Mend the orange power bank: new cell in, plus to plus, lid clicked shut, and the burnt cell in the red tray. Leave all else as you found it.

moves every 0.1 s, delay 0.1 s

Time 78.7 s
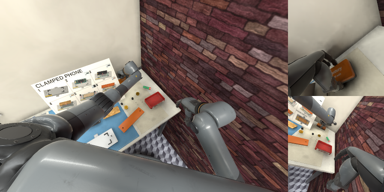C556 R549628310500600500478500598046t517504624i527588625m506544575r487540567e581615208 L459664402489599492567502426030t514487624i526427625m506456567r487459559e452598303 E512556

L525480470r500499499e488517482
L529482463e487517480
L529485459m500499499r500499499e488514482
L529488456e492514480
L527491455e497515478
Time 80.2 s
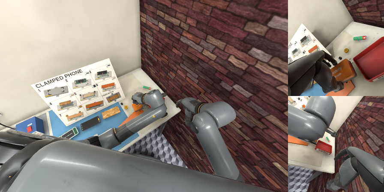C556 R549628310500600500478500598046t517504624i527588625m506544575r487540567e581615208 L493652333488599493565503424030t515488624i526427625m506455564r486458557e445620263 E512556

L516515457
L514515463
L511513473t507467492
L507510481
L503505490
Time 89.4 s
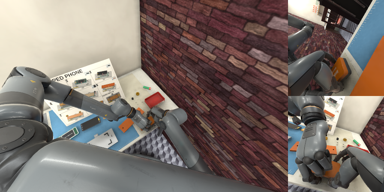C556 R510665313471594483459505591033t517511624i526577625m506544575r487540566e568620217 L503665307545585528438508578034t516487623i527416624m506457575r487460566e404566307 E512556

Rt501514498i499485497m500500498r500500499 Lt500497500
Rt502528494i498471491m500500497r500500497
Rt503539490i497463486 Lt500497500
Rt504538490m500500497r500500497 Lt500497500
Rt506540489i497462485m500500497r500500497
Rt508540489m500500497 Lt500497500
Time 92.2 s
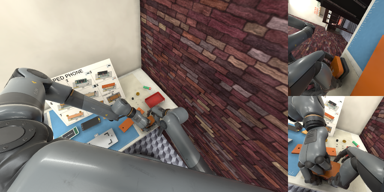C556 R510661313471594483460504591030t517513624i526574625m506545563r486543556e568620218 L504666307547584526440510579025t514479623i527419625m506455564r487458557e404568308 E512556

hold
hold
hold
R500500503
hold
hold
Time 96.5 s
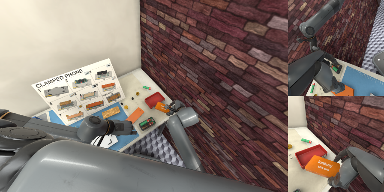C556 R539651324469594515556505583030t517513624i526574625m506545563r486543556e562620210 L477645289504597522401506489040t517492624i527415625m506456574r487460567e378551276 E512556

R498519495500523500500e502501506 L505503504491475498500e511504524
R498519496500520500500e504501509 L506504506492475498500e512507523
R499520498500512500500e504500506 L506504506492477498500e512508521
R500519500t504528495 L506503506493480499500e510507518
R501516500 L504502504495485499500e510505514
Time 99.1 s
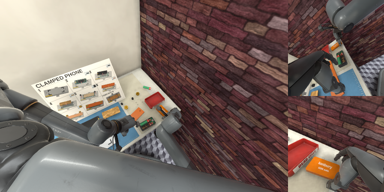C556 R538664322477594525582505557044t517505624i527587625m506544574r487540567e563620212 L481648293500600501426500432041t517493624i527414625m506456575r487460567e387555293 E512556

R490469497501486502500 L508503503
R486479496502479502500e521496497 L510503503500502500500
R483490496502475503500e528494498 L510503503500503500500
R482496496502473503500 L511503504
R481499497501473503500 L510503504500502500500
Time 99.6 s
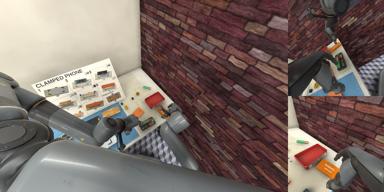C556 R532651321468593519563505578044t517505624i527587625m506544575r487540567e571619211 L486649294500600501424500435041t517493624i527414625m506456575r487460567e390558297 E512556

R481502497501473504500 L509503503500502499500
R481504497501473504500 L508503503500502499500
R483506497501475504500 L507503503500502500500
R485505497500478503500 L506502502
R489504498500483502500 L505501502500501500500
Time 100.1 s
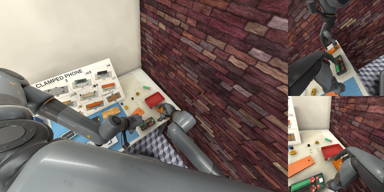C556 R522653318457590502517506598044t517505624i527587625m506544575r487540567e585614215 L491651296501600500421501438041t517493624i527414625m506456575r487460567e394560300 E512556

R492503499500489502500 L503501502
R496502499500494502500
hold
R500500500
hold
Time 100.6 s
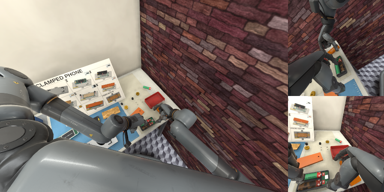C556 R518654317455589494498506600044t517505624i527587625m506544575r487540567e591611220 L492652297500600500421501439041t517493624i527414625m506456575r487460567e395561301 E512556

R500500500500499500500 L501500500
R499502500500495500500 L505501503
R497503499499491501500 L510503506
R496504498499486502500 L514504509e513504512
R496504498499483502500 L516504510
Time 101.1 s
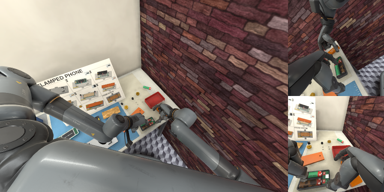C556 R518655317455589490491507599044t517505624i527587625m506544575r487540567e593610223 L494652298501600501421501439041t517493624i527414625m506456575r487460567e397562303 E512556

R495505498499483502500e519484525 L515504510
R495504498500484502500 L513504509
R496503498500488502500 L511503506
R497501498500491501500 L508502504
L504500502
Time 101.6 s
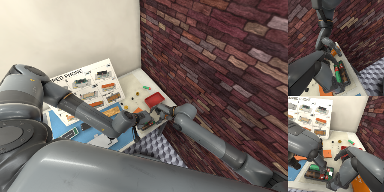C556 R515658315457587476463507593044t517505624i527587625m506544575r487540567e602603233 L501655302500600500421500439041t517493624i527414625m506456575r487460567e404565308 E512556

hold
hold
R500500500
hold
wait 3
R497508497t500499500i500501500 L502509502
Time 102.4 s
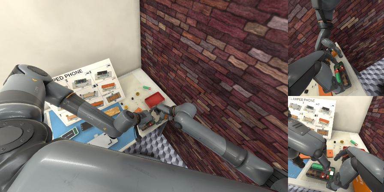C556 R515658314457587475459507591044t517505624i527587625m506544575r487540567e602602235 L503655303500600500421501439041t517493624i527414625m506456575r487460567e405565308 E512556

R493515495t500513500i499487499m500500499r500500499 L503517504
R493515495t499500500i500499500m500500501r500500499 L503517503
R495513496t500509500i499491500m500500499 L502513501
R496512496t500496499i501506500m500500501r500500501 L501511501e504506501
R496511497r500500501 L500510500e504505501
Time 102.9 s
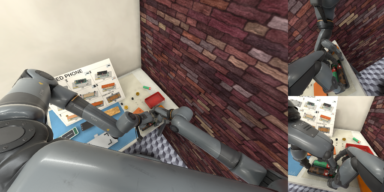C556 R512664312457587474459507591035t517511624i527581625m506544575r487540566e600605234 L504662304500600500421501439042t517493624i527414625m506456575r487460567e407570308 E512556

hold
R499502500i500502500 L499503500i500501500
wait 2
Lt501495500i500507500r500500499
Lt500493500i499508500m500500498r500500498
Lm500500497r500500497
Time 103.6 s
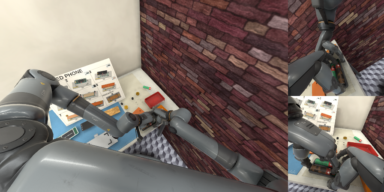C556 R511667312457587475459507591041t517507623i527586625m506544575r487540567e598606234 L504663304501600500421501439042t517494624i527414625m506456575r487460566e408571309 E512556

R501499501 Lt501494500
Lm500500498r500500498
Lm500500498r500499498
Lm500500497r500499498
Lm500500497r500500497
Rt500506501i500496500 L499502500m500500499r500500499
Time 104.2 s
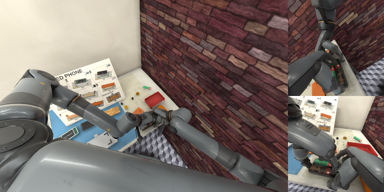C556 R511666312457587475459507591041t517507623i527586625m506544575r487540567e599606234 L504663304501600500421501439041t516494623i527415625m506456570r487459562e408571309 E512556

L499500500m500500501
Rt500505500i500496500 Lm500500502r500500502
Ri500495500 L499500500t501493500i500507500
Ri500495500 Lt501491500i500508500
Rt500502500i500495500 Li499510500
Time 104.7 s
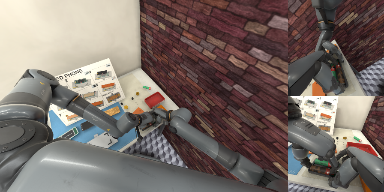C556 R511666312457587475459507591033t517513624i527581625m506544575r487540567e598606234 L504663304501600500421501439041t517493623i527416625m506456570r487459563e408570309 E512556

Rt500503500i500501500 Lt501489500i499511500
Rt500504500i500501500 L500500500500499500500
Rt500504500 Lt501487500i499513499
Rt501513498i499483497m500500498r500500499
Rt502528494i497468492m500500497r500500497 Lt502485499i499515498m500500499r500500499
Rt503540487i496457484
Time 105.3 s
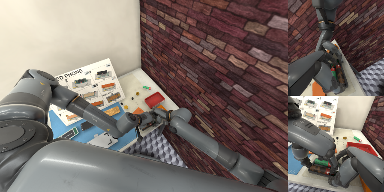C556 R511666312457587475459507591029t517517623i527580625m506544575r487540567e599606234 L504663304501600500421501438040t516492624i527416625m506456570r487459563e407571309 E512556

Rt504539487i497460485m500500497r500500497 Lt502483499i499517498
Rt503536486i497466485m500500497r500500497 L500501500t502481499i499518498m500500499r500500499
R501504499499500500500t504536486i497464484m500500497r500500497
Rt504537485m500500497r500500497 Lt502479498i498520497
Rm500500497r500500497
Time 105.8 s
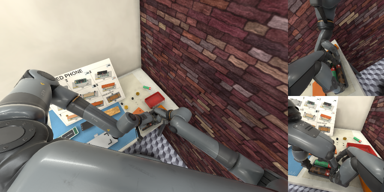C556 R511665312457587474460507591018t517524623i526571624m506544570r487540562e599606234 L504663304501600501421501438039t516492624i527417625m506456569r487459561e408571309 E512556

Lt502477498i498522497m500500499r500500499
Rm500500497r500501497 Lt502476497i498523496
hold
Lt503474497i498525496m500500499
Rt504537485i497463483m500501498r500501499 Lt503473496i498526495r500499499
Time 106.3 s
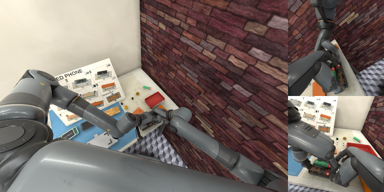C556 R511665312457586474460507591017t517524623i526571624m506544566r487541558e599606234 L504663304501600501422501438039t516491624i527417625m506456568r487459560e408571309 E512556

Lt503472496i498527495
Lt503471496i498528495m500500499
Lt503470495i497529494
Lt504469495i498530494
Lt504468494i498531493m500500499r500500499
Lt504467494i497532493
Lt504466494i497533492
Lt504465494i497534492
Lt504464493i497535491
hold
Lt505462492i497537490m500499499r500500499
hold
Lt505460491i497539489
Rt504538484i497462482m500500499r500501500
Lt506458490i497541488m500500499r500499499
hold
Lt506456489i496542487
Lt506456488i496543486
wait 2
R500506499
R500508499 L500500500
R499510499 L500499500
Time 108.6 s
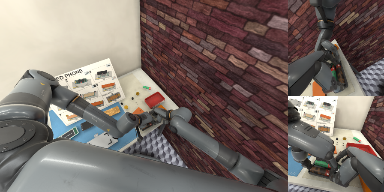C556 R511665312457586475460507591018t517524623i526571624m506545563r486543557e599606234 L504663304501600500422501438038t515490624i527417625m506455564r486457557e407571309 E512556

R499511498 L501497501
L501495501
L501494500
L501493500
L499497501t506457485i497541483m500500499
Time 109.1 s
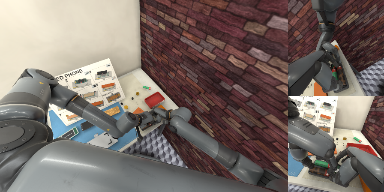C556 R511665313457586474460507591018t517523623i526571624m506545563r486543557e598606235 L504661304501600501422501438027t515483623i526424624m506455564r486457557e407570309 E512556

L499495502t506456484i496542482
R501510498 L500494502
R501508498 L500494501
R501507499 L500495501
L503495505t507472488i500503500
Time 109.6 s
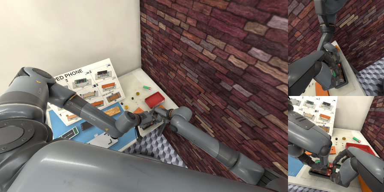C556 R512665313458587475460507591017t515524623i526571624m506545563r486543557e599606235 L503658303500600500421500438000t514468621i523459612m506455563r486457557e407568309 E512556

hold
hold
Li500502499
R500501501500500500500 L500501501500500500500
hold
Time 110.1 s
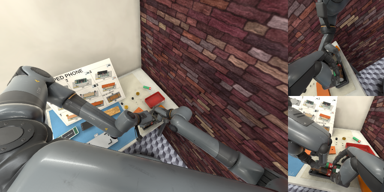C556 R512665313458587474460508591017t514524623i526571624m506545563r486543557e599606235 L503657303500600500421500438000t514466621i523458614m506455563r486457557e406567309 E512556

L502501502t506478490
L502500502i499506497
Lt506481491i500505497
Lt506483491i500504497m500500499r500500499
Lt505490495i500498501m500499498r500499498
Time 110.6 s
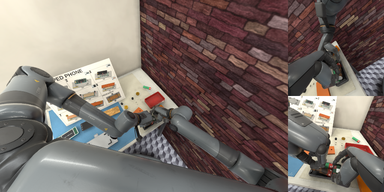C556 R513665314458587475460508591017t513525622i526571624m506545563r486543557e599605235 L503657303500600499421499438000t514461619i523455615m506455563r486457557e406567309 E512556

Lt502510504i501482509m500501512r500503510
Li501483510
hold
Li500498502
Lt501502501i500504500
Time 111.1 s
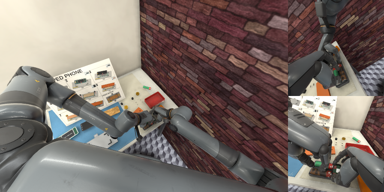C556 R512665313458587474460507591017t513525623i526571624m506545563r486543557e599605235 L503657303500600500421500438007t516470623i525438625m506456575r487460566e406567309 E512556

Li500505500
Lt501500500i500505500
Li500505500
Li499506500
Lt500499500
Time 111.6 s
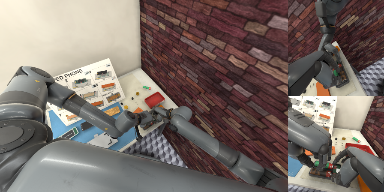C556 R512665313458587474460507591017t513525623i526571624m506545563r486543557e599605235 L503657303500600500421500438004t517471623i524445625m506456575r487460567e406567309 E512556

Lt502484496i499515493m500500498r500499499
Lt500499500i500502499m500501500r500499500
Lt500497501i500496501m500501500
Rt507530489i497469487m500500502r500499501 L501500501t500506501i502483502m500500501r500500501
Rt505508498i499490497m500499506r500499504 L502499501500499500500t500510501i502481501
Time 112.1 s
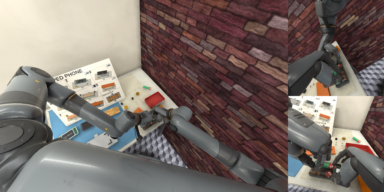C556 R512665313458587474460507591017t513525623i526571624m506545563r486543557e599605235 L503657303500600500421500438000t517467623i524449625m506457575r487459566e406567309 E512556

Rt504486502i501511501m500497508r500499507 L503498502500498500500t500515500i502479500
R500501500t504480501i502517501m500499508r500499505 L503498503501498499500t500518500i502480500
Rt502477500i502520500m500501506r500499505 L503498503t500518500i502481500
Rt501481499i501510500m500501504r500499504 L502498502500499500500t500513500
Rt500490499 L502498501500499500500
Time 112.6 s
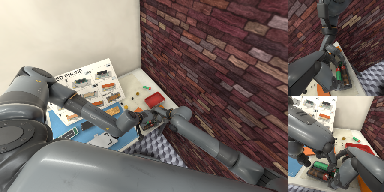C556 R512665313458587474460507591044t518505624i527588625m506544573r487541564e599605235 L505656304501600500423501436035t517488624i527418625m506456575r487459567e406568309 E512556

Rt499500500i500499500 L502499501500499500500
R500499500t499505501 L501500501500499500500
hold
R500499500
hold
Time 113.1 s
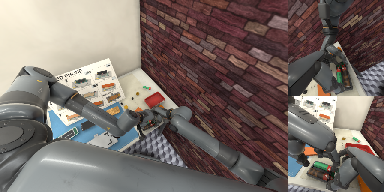C556 R512665313458587475460507591046t517504624i527588625m506543575r487541567e599605235 L505656305501600500424501435041t517493624i527414625m506456575r487459567e407568309 E512556

R500499500
hold
R500499500
hold
R500499500
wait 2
R502499497500501500500t500498499i500499500 L501503498500503500500
R505498495500503500500t500502499i500498500 L502507497500507500500
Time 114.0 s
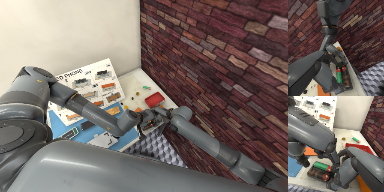C556 R512664313458587475460507591045t517504624i527588625m506543575r487541567e599605235 L505656305501600500424501435041t517493624i527414625m506456575r487459567e407568309 E512556

R505499494500504500500 L502508497500509500500
R504501495500505501500t500512500i499487499m500500499r500500499 L502508497500509500500
R504503496500505501500t500501500i500499500m500501500r500499500 L501509498500506500500
R503505497500504500500 L501510499500503500500
R502507498500503500500t500496500m500500501r500500501 L500510500
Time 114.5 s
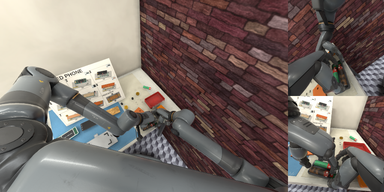C556 R514664311455587478467507594035t517511623i527580625m506544574r487541566e599606229 L506660303501600500416501446041t517493624i527414625m506456575r487459567e408569310 E512556

R501509499 L500509500e503503501
hold
Lt501498500i500502500
L499503500t501493500i500507500m500500498r500500498
Lm500500497r500500497
Rt500504500i500497500
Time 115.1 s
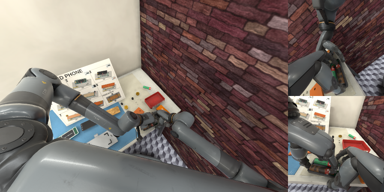C556 R515667311455587479470507595041t517507623i527585625m506544575r487540567e598607227 L506663304501600501415501447042t517494624i527414625m506456575r487459567e409570310 E512556

R500501500t500506500i500495500 L499502500m500500498r500500498
R500502501 L499501500
Rt500504500i500495500
Ri500495500 Lt500493500i499506500
Rt500502500 Lt500492500i499508500
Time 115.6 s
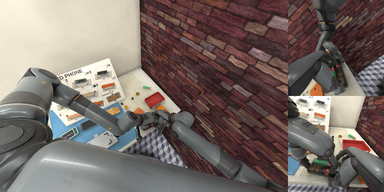C556 R515667311454587479469507595034t517512623i527582625m506544575r487540567e598607227 L506663304501600500415501447041t517493624i527415625m506456572r487459563e409570310 E512556

Rt500502500i500495500 Lt500490500i499509500m500500499
Rt500503500
Rt500505500i500494500m500500499r500500499 Lt501488500i499511500r500500499
Rt501519497i498480496m500500497r500500497 Li499512499m500500499
Rt502532492i497468491 Lt502487499i499513499
Rt503536490i497464488m500500497r500500497 Lt502486499i499514499m500500499r500500499
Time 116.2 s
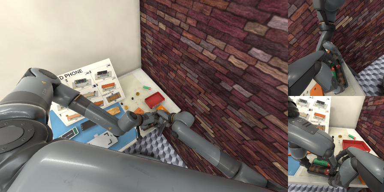C556 R515667311454587479469506595030t517515624i526579625m506544574r487540566e598607227 L506663304501600500415501447040t516492624i527415625m506456571r487459563e409570310 E512556

Rt504538489i497462487m500500497r500500497 Lt502484499i499515499m500500499
Rm500500497r500500497 Lt502483499i499517498
Rm500500497r500500497 Lt502482499i498518498m500500499r500499499
Rm500500497r500500497 Lt502481499i498519498
Lt502479498i498520497m500500499
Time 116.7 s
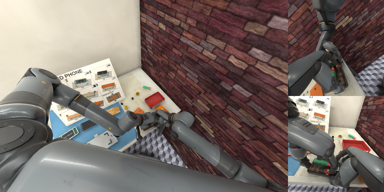C556 R515667311454586479470507595027t515517623i526578625m506544569r487541561e598607227 L506663304501600501415501447039t516491624i527416625m506456569r487459561e409570310 E512556

Rt506537488m500500497r500501497 Li498521497m500500499r500500499
Lt503477498i498523497
Rm500500497
Rr500501499 Lt503475497i498524496m500500499r500500499
Lt504474497i498525496
Rm500501499r500501499 Lt504473496i498527495
Lt504472496
Lt504471495i498529494
hold
Lt504469495i497531494m500500499
hold
Lt504467494i497533493r500499499
hold
Lt505465493i497534492
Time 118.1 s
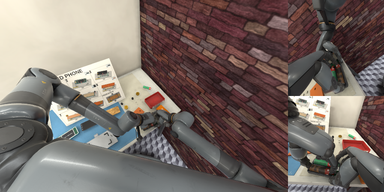C556 R515667311454586479470507595028t516517623i526578625m506545564r486543556e598607227 L506663304501600500415501447038t515490624i527416625m506456566r487458559e409570310 E512556

Lt505464492i497535491m500499499r500500499
Lt506463492i497536491
Li497538490
Lt506462491m500500499
Lt506461491i497539489
R500504499 Lt506460490i497540488r500500499
R499507499 Lt506459490i496541488
R499509499 L500500500t506458489i496542487m500500499
R499510498 L500498500t507457489i497543487
R499510498 L500497501t507456488i496544486r500499499
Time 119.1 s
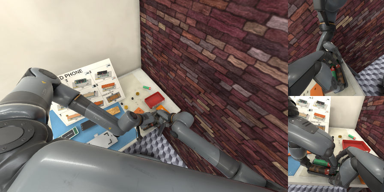C556 R514667311454586480470506595028t516517623i526577625m506545564r486543556e597607228 L506663304501600501416501446037t515490624i527416625m506455564r487458557e409570310 E512556

L500496501
L499495501
L499495501
R499509498 L499495501
R499508498 L500495502t510456488
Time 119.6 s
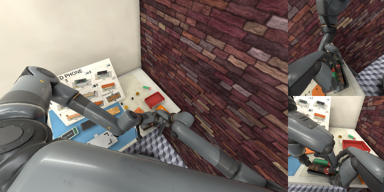C556 R514667311454586480470506595028t516516623i526577625m506545564r486543556e597607227 L506660304501600500415501447037t513489624i527416625m506455564r486457556e408569310 E512556

R500506498 L500494502
R500504499 L500494501
R500504499
hold
hold
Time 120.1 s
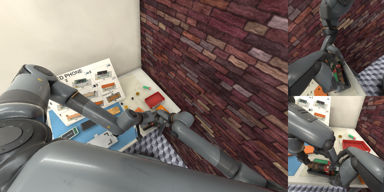C556 R514667311454586480470506595028t516517623i526577625m506545564r486543556e598607227 L506658304501600500415501447037t515490624i527416625m506455564r486457556e408567310 E512556

R500503499t504532491i497468490 L498496499t508463491i497538490m500500499
R501502499t504528493i498472492 L496493498t507469494i497532493
R501501499t503525495i498475494 L495493499t506472496i497529495
R500500500t503523496i498476495 L495494499t505475497i497526496
R498500502500498500500t503521496i498478495 L492491501t504477497i497524496
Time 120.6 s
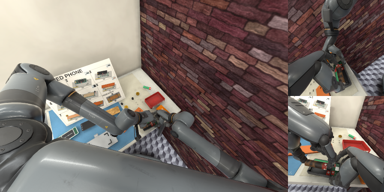C556 R515667311454587479470507595028t515516623i526577625m506545564r486543556e598607227 L504655303501600500415501447038t517490624i527416625m506455563r486457556e406565310 E512556

R496500505500497500500t504521496i498479495 L489487503t504478498i498522497
R494500507500497500500t504520497i498480496 L488487504t504479498i498521497
R494500507500497500500 L489489503t503480498i498520497
R496500504t504519497i498481496 L494494501i498519498e496490499
R499500501500499500500
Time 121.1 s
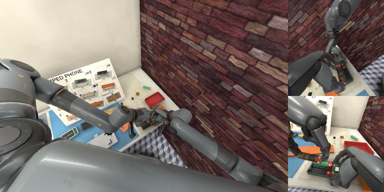C556 R512667313456587477465507593029t515515623i526577625m506545564r486543556e598607232 L499649304501600500415501447039t518491624i527416625m506455563r486457556e400559307 E512556

R500500500 Lt502481498
Rt504519497i498482496
Li498519498
L499500500
hold
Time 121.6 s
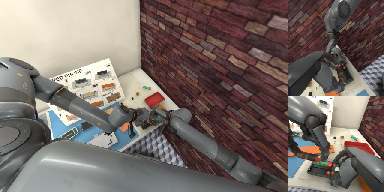C556 R512667313456587476464507593029t515515623i526577625m506545564r486543556e597607233 L499649304501600500415501447039t518491624i527416625m506455563r486457556e400558307 E512556

R499500500 L500500500
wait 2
Rt503514498i499487498 L498498500t501482499i498518498
Rt501505500i500496500 L497497499
Rt500499500i500501500 L497497498
Rt500499500i500501500 L497497498
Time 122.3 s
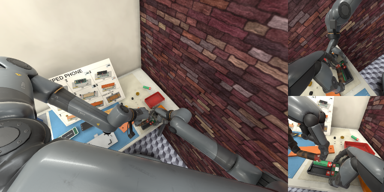C556 R512667313456587476464507593031t515514624i526578625m506545564r486543556e597607233 L498649304501600500415501447039t516491624i527416625m506455563r486457556e400557307 E512556

Rt500498500i500502500 L497497498
R500499500t500498500i500502500 L497497499
R501492500t501494500i501505500m500500502r500499502 L497497502
R502485501t501490500i501510500m500499505r500499505 L496496504
R504481501t501488500i501512500m500498507r500499505 L496496505
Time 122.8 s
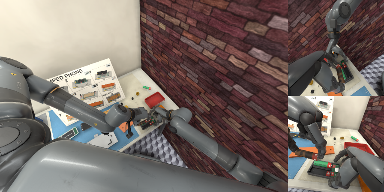C556 R512665314456587476465507593037t515510624i527582625m506545565r487542557e598607232 L496647304500600500415501447039t516491624i527416625m506455563r486457556e398555305 E512556

R505480501t501491500m500499507r500499505 L496496505
R504482502m500500506r500499505 L496497504
R504486501r500499505 L498498505
R510489494501502497500 L504499513500502500500
R517489487503505494500m500500501 L511501524500504500500
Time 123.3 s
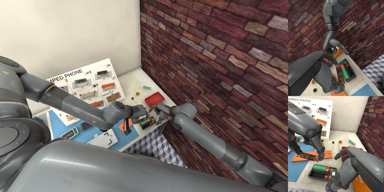C556 R515656314456587477465507593053t516499624i528593625m506544574r487540566e601604233 L495646307501600500415501447039t516491624i527416625m506455563r486457556e396553304 E512556

R526489480504508490500m500500501 L518503535500505500500
R533490475504510488500 L522503542500506500500e527492522
R537492472505511487500 L524503547500507500500e530489523
R539496470505511485500 L524504549500508500500e533491522
R540502470504512484500 L525504549500508499500e537491521
